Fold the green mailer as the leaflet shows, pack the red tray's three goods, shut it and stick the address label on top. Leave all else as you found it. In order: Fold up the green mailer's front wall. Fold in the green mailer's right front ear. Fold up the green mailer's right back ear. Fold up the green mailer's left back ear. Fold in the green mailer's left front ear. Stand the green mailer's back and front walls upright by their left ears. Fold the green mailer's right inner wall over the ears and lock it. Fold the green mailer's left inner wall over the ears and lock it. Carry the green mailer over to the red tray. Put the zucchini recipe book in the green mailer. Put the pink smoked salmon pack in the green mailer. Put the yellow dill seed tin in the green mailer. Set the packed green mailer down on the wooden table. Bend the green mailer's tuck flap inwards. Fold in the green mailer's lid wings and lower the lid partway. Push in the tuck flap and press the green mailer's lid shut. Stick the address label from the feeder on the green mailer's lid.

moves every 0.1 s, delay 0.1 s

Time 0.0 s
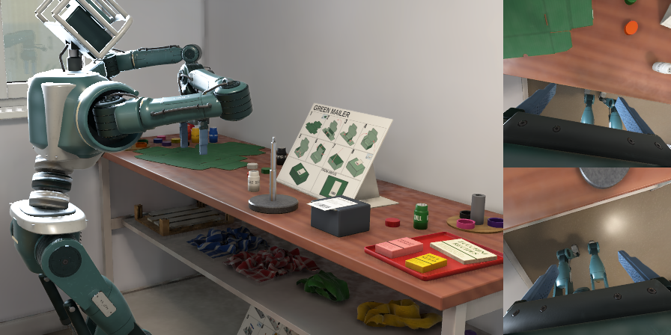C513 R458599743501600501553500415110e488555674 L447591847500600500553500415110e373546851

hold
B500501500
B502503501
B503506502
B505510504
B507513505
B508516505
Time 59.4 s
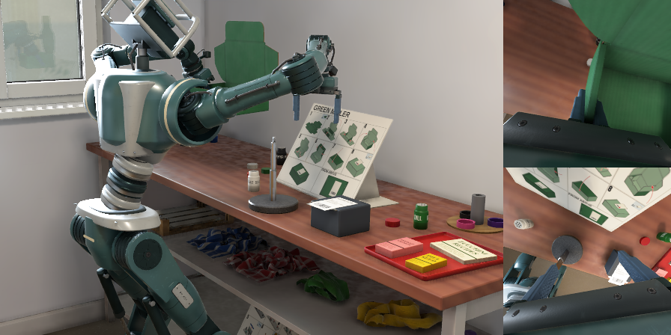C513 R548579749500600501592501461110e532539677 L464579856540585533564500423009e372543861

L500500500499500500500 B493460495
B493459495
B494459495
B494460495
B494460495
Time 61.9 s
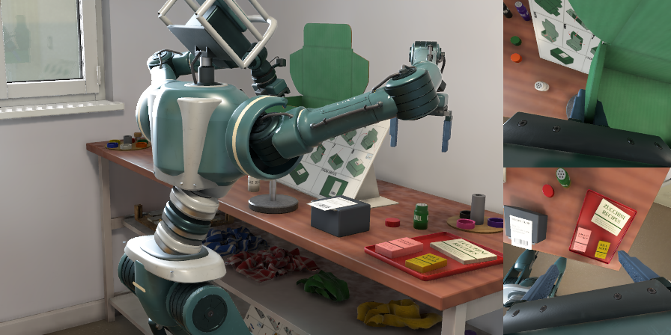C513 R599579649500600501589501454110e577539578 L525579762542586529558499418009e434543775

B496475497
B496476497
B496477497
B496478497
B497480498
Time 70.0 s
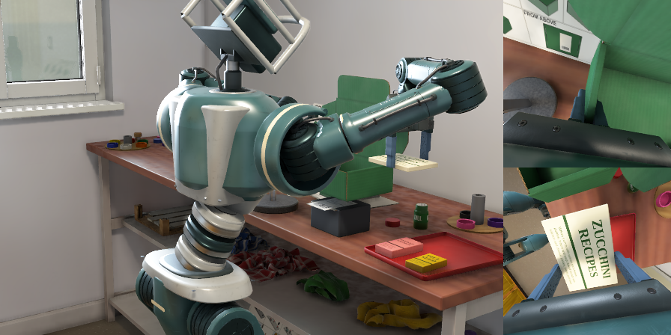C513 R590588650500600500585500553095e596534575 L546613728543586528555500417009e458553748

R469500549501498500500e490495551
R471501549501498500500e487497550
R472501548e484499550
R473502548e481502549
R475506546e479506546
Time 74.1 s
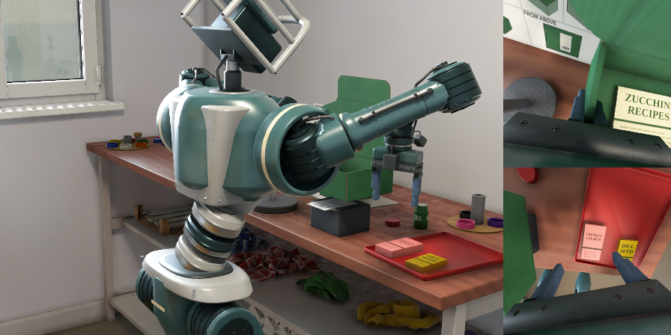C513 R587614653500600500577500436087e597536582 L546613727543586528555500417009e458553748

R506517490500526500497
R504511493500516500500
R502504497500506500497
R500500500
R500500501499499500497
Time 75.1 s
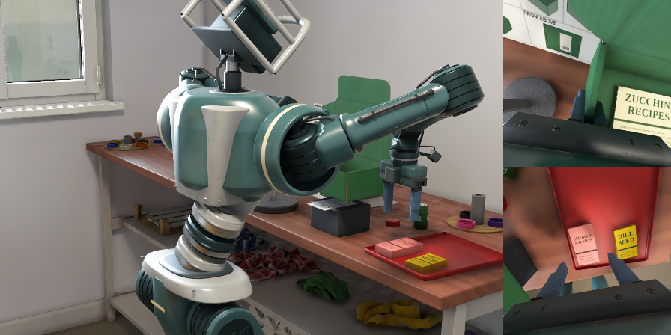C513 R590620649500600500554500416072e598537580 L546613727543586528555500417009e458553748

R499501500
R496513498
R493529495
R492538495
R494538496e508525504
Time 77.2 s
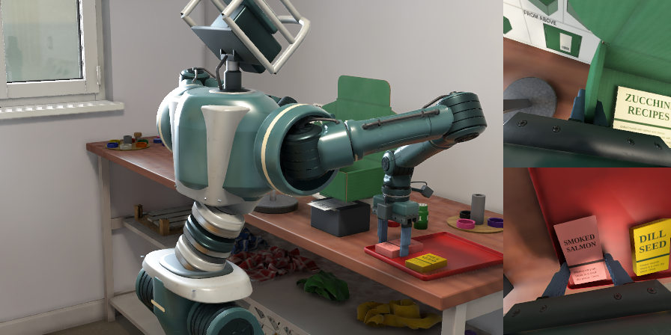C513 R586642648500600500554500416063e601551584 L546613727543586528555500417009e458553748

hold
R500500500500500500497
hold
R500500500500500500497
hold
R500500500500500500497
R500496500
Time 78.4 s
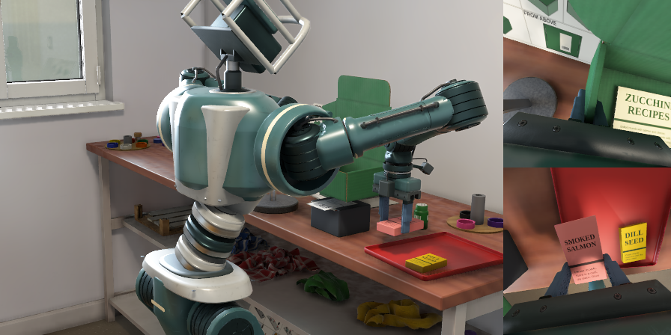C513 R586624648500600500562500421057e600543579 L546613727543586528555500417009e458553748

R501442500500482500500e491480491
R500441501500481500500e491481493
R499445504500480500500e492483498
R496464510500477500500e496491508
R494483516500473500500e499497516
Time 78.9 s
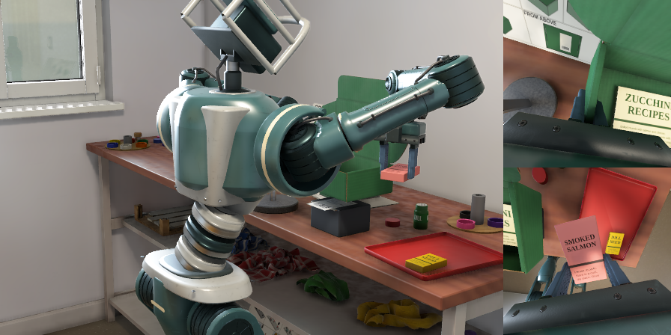C513 R586592648500600500585500448057e595532574 L546613727543586528555500417009e458553748

R492495519500471500500e500501520
R492499521500471500500e500502523
R491500522500470500500e501504523
R491500521500471500500e500504522
R491500521501471500500e499505522
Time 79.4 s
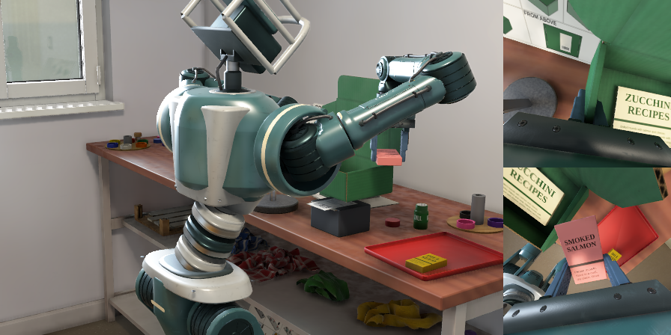C513 R582588659500600500600500499057e595532585 L546613727543586528555500417009e458553748

R491500522501470500500e498505522
R490500523500471500500e497505524
R487500526500474500500e495504528
R481501537501484500500e489502537
R476504546e482502546
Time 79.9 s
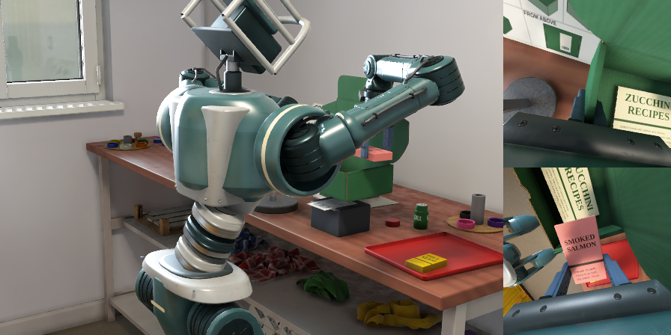C513 R576588671500600500586500551057e593534598 L546613727543586528555500417009e458553748

R477514543e482507545
R481528534e487514535
R490543519e496520522
R497550506e504523509
R498536502e504517505
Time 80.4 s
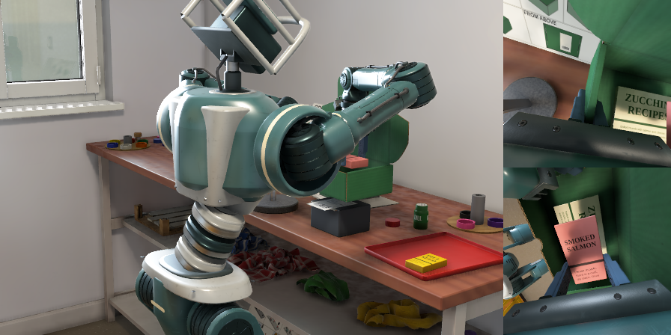C513 R565600691500600500583500556057e585540619 L546613728543586528555500417009e458553748

R497515503e500508505
R498505502500500500500e499503503
R500505501e500502501
hold
hold
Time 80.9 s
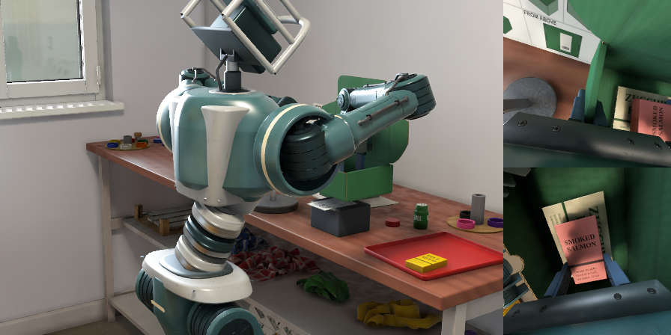C513 R564610692500600500583500555057e586545621 L546613728543586528555500417009e458553748

hold
R500499499500500500513
R500494499
R500473497
R502453493
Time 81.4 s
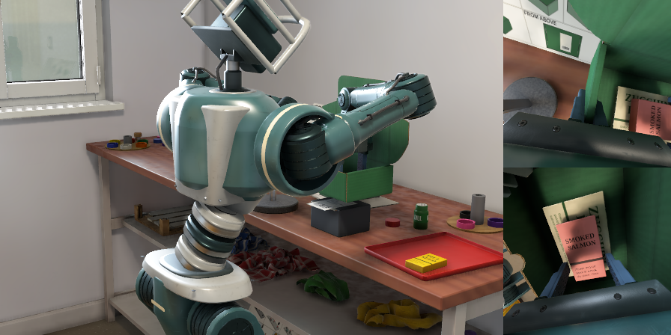C513 R564608692500600500583500556070e586545621 L546613728543586529555500417009e458553748

R507450481e502474479
R513459469e508477467
R522475458e516488457
R528491452500501500500e520498451
R529501451500504500500e518502450
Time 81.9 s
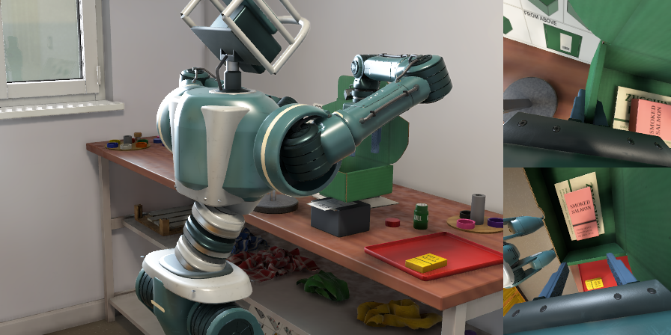C513 R572588676500600501583499555070e590534606 L546613728543586529555500417009e458553748

R527507454499509500500e513504453 L500499499499500499500
R522513463499519500500e509505461
R517520470499528500500e506506469 L500499500
R515523473499531500500e505507473
R515523473499532500500e504508473
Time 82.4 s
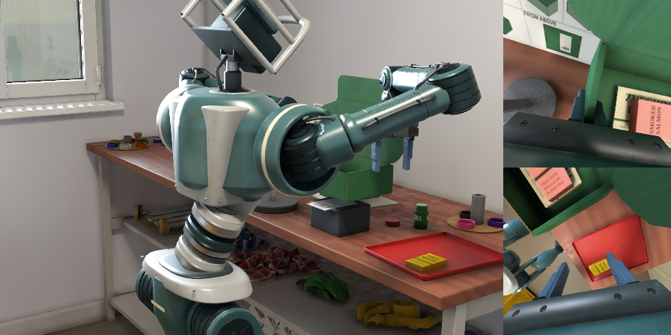C513 R585595655500600500597499524070e597537582 L546613728543586529555500417009e458553748

R515523473500532500500e502508473
R515524473500531500500e501508473
R515523473500531500500
R515523474499531500500
R515523474499532500500
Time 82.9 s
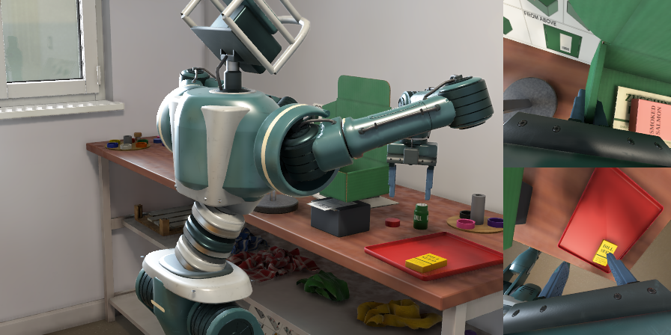C513 R594608640500600501594500465070e599541567 L546613728543586529555500417009e458553748

R515523474500531500500
R515522474500531500500e497510477
R514521475499528500500e496507479
R509512485500517500500
R503504495500506500500
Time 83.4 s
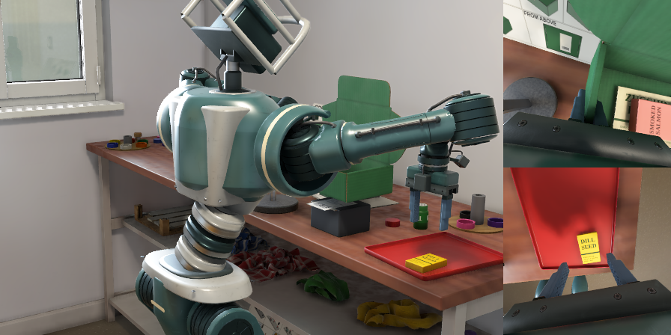C513 R602620627500600500561500421070e598547555 L546613727543586529555500417009e458553748

R500500500
hold
hold
hold
R499513500
R499528500
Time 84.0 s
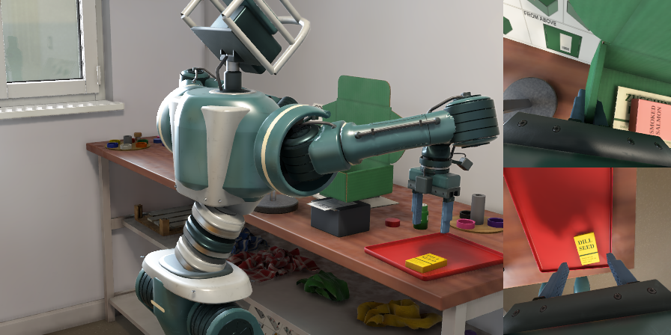C513 R602620626500600500559500419070e597548553 L546613728543586529555500417009e458553748

R499534499
R500535499
R500534499
R499530500e504509508
R499518500
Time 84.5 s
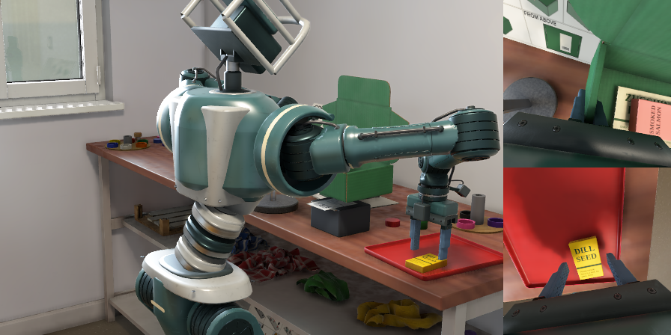C513 R602637626500600500559500419070e600555556 L546613728543586529555500417009e458553748

hold
hold
R500500500500500500497
R500500500
R500500500500500500497
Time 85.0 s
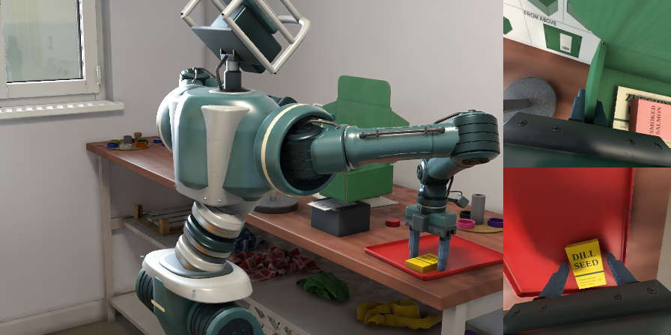C513 R602642626500600500559500419067e600556558 L546613728543586529555500417009e458553748

R500499500500500500497
hold
R500500500500500499497
hold
R500500500500500500497
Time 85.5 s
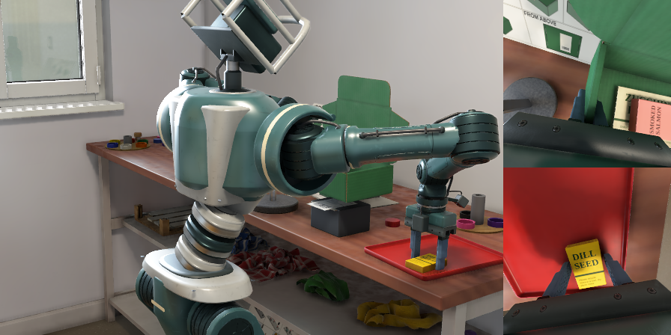C513 R602642626500600500559500419061e600556558 L546613728543586529555500417009e458553748

hold
R500500500500500500497
hold
R500500499500500500497
hold
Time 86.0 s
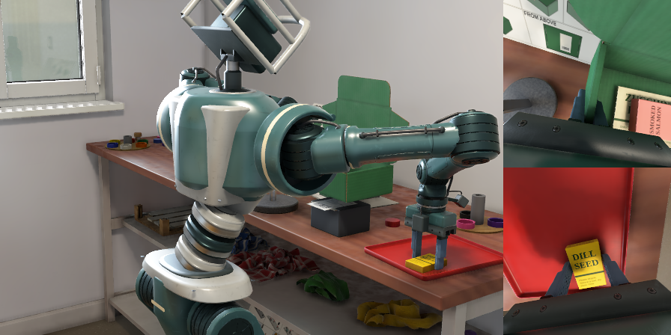C513 R602642626500600500559500419052e601556558 L546613728543586529555500417009e458553748

R500500500500500500497
hold
R500500500500500500497
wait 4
R499476502500498500500
R498452504500495500500
R495443508500490500500e494476497
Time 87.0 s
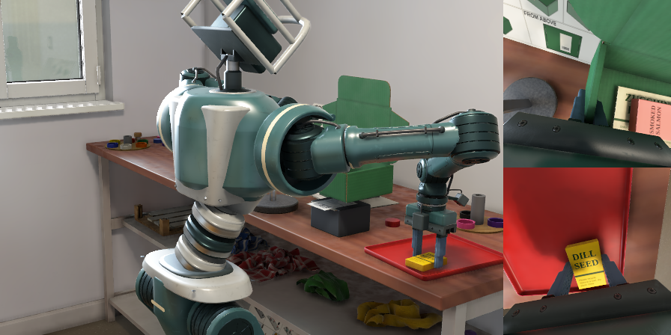C513 R602638627500600500560500420051e600555557 L546613728543586529555500417009e458553748

R493445512500486500500e495476503
R493446514500484500500e496479506
R494446513500484500500e496480507
R493445513500484500500e495478510
R492447515500483501500e495478513
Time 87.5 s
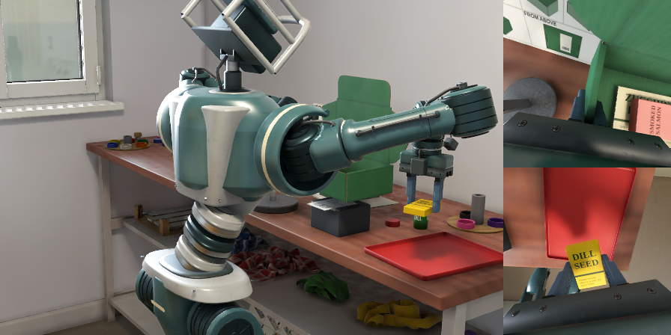C513 R599610632501600500576500435051e597543558 L546613728543586529555500417009e458553748

R488459522500480501500
R484474528500476500500
R482488533500473500500
R480497537500471500500
R479501538500471500500e499496541
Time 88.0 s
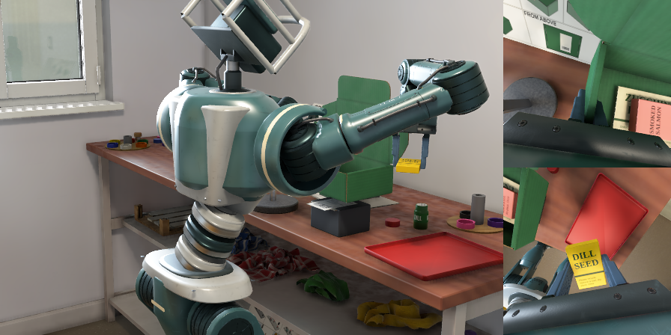C513 R592588643500600500595500470051e596534570 L546613728543586529555500417009e458553748

R479500538501471500500e497497539
R478499538501471500500e496500539
R478500538501471500500e495502540
R479501538501471500500e493504539
R479501538501473500500e490504539
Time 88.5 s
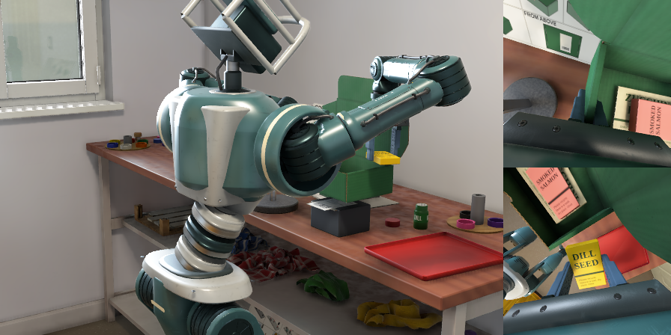C513 R579588667500600500595500531051e594534593 L546613728543586529555500417009e458553748

R477501542500482500500e485503544
R475502546500492500500e480503547
R475508546e477507545
R478517541e478511540
R487534524e490517525
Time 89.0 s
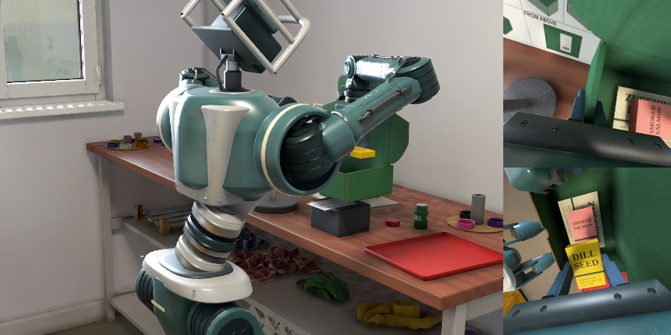C513 R565590690500600500582500557051e585536617 L546613728543586529555500417009e458553748

R496546508e502521510
R500537500e505517503
R500519499e503508500
R500507499
hold
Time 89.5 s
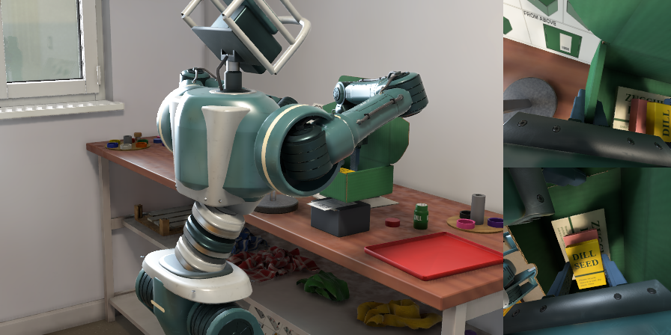C513 R562607697500600500583500556051e583545625 L546613728543586529555501417009e458553748

hold
hold
R500500499500500500513
R501495499
R502475494
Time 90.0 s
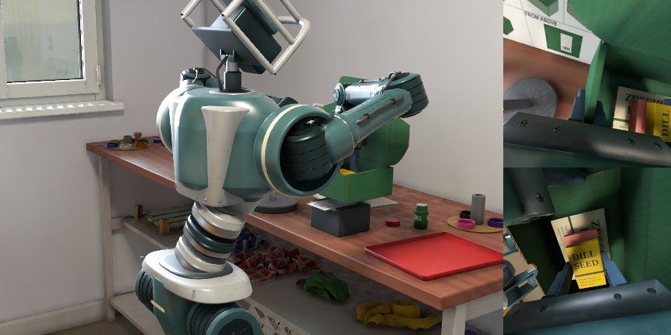C513 R562607696500600501583499556056e583545624 L546613728543586529555501417009e458553748

R503455487500500500497
R507455474503500502497e513477467
R512467462507500505497e524485449
R517479453511500508500e531497433
R518488450513500510497e530509424 L500496499
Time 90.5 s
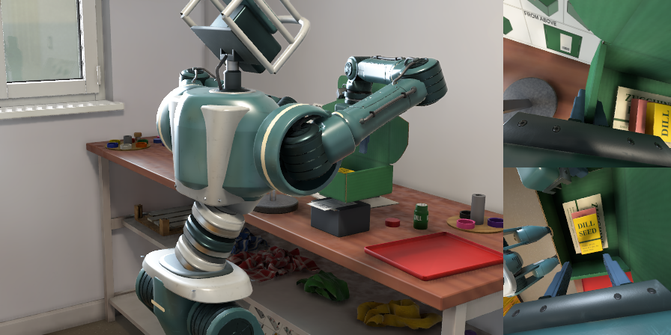C513 R566588683495600508583499556057e589536610 L546613728543586529555500417009e458553748

R518492449514500510500e524517420 L502481497
R518493448514501510497e515523419 L504465494
R519492448514500510500e505525420 L508459488
R519492449514500510500 L511461481
R519491449514500510500 L515466475
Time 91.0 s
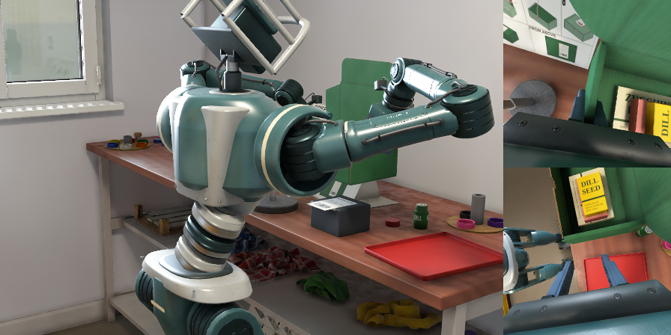C513 R577583655477591535583499556052e600545567 L548599724543586529555500416009e459548747

R519491449514500510500 L517470471
R519491449514500510500 L518473469
R519490449513500509497 L518474469
R519490449513500509500 L518474470e528478484
R518491452513500509500 L516476472e524479483
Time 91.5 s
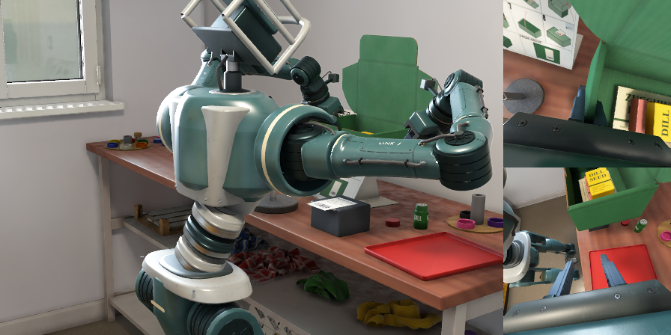C513 R588578627462573557583500556049e588561531 L558583708543586529555501417009e476536741

R511494470508500506500 L510485482
L503495494
hold
hold
hold
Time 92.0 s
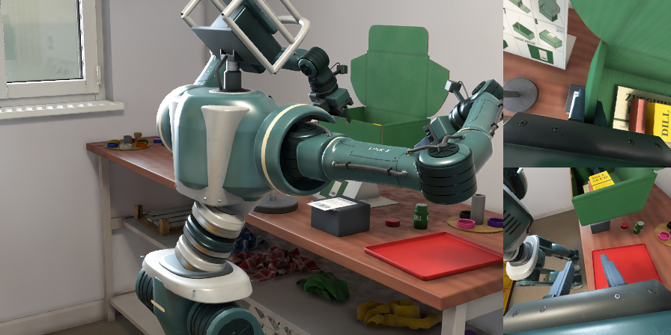C513 R592576617457564563583500556049e579564520 L562578702543586529555500417009e483530736

hold
L500499500498500499500
R500500500 B500502500
B500503500
B500505500
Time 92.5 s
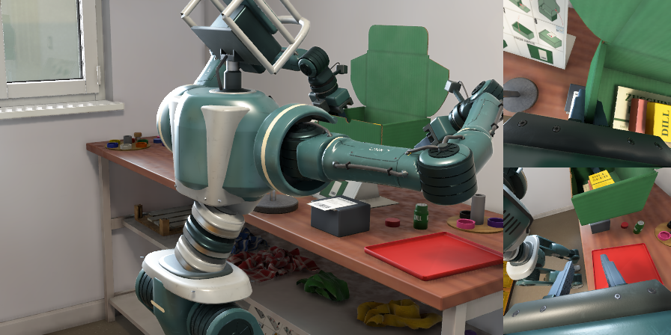C513 R592576617457564563583500556049e579564520 L561578702543586528555500417009e482530737

B500507500
B501508500
B501510500
B500511500
B500513500
